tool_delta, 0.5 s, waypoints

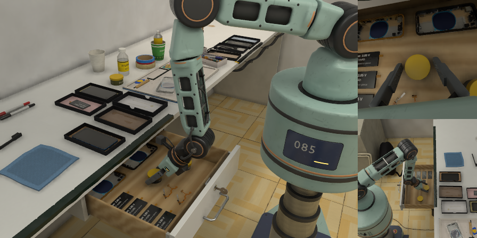R -75 692 833, -60 75 27, 40 0 92, 66. Camera 1444, 0 50 87, 100 -1 0

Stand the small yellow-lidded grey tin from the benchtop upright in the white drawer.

R501500485500500500500
